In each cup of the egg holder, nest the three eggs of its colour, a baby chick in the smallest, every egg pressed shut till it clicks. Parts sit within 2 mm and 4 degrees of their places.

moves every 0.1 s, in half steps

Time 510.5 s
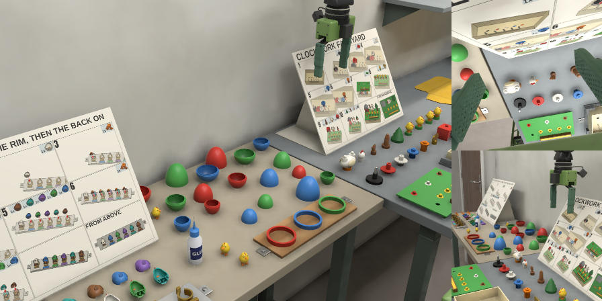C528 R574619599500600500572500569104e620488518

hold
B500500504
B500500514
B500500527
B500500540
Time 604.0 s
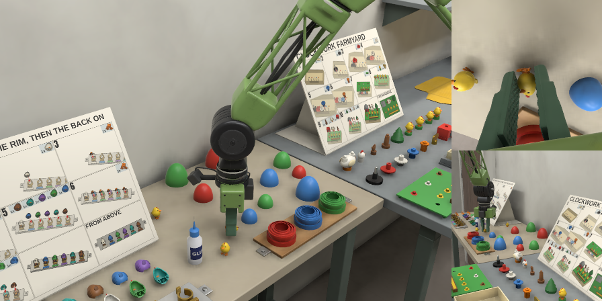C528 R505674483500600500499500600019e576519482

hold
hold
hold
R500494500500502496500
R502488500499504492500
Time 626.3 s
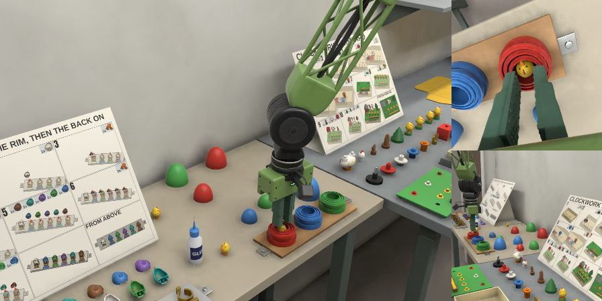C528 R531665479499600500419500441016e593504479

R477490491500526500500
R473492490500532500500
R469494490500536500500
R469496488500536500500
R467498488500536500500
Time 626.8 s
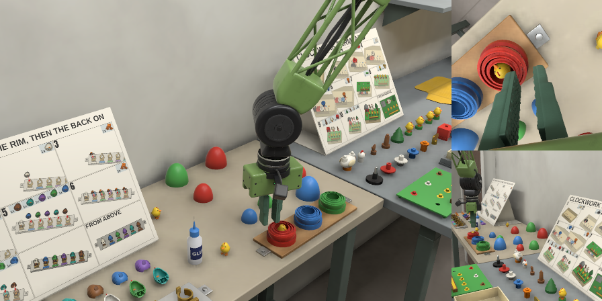C528 R524663476500600501405500468016e591505477

R467500488500536500500
R467500488498536500500
R467500486498536500500
R467500488500536500500
R467502488500536500500
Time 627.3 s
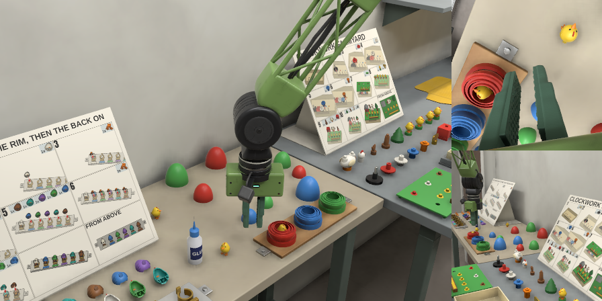C528 R515663472500600500400500502016e587509475

R467502488500538500500
R467500488500538500500
R469500488500536502500
R467502490500536502500
R471504490500532500500
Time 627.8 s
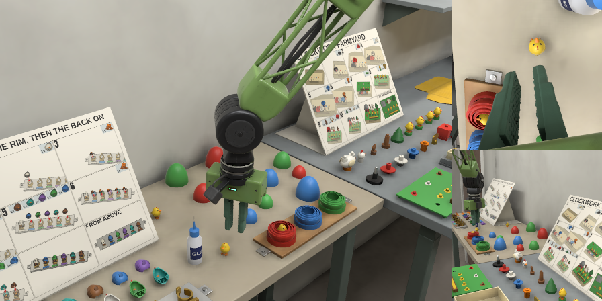C528 R507663469500600500406500534016e582513473

R475504492500526500500
R484502493500520500500
R490504495500512500500
R496504498500506500500
hold
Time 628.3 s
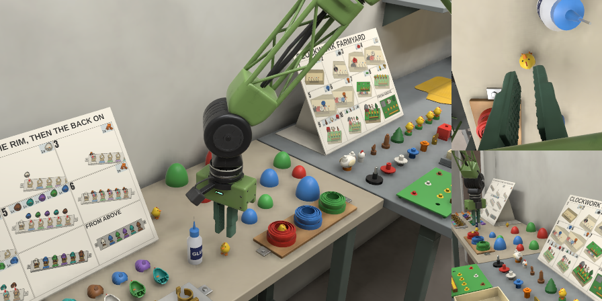C528 R502664468500600500415500552016e580516472

hold
hold
R500510500500498500508
R500520500
R500528500500496500500
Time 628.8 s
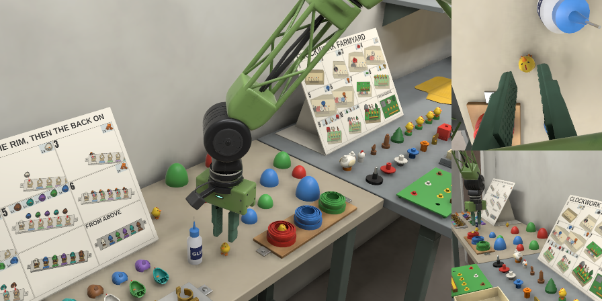C528 R502666468500600500414500552024e579517472

R500528500
R500524500
R500518500
R500510500
R498506500
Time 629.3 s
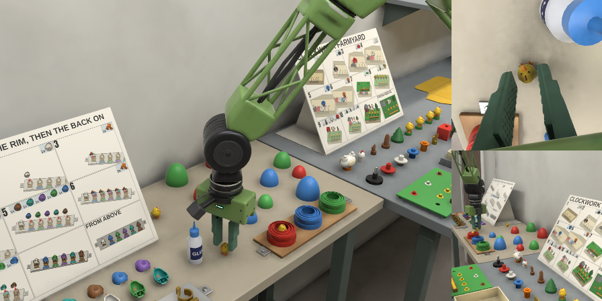C528 R502672468500600500414500550024e576520472

hold
hold
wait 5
R500500500500500500486
hold
hold
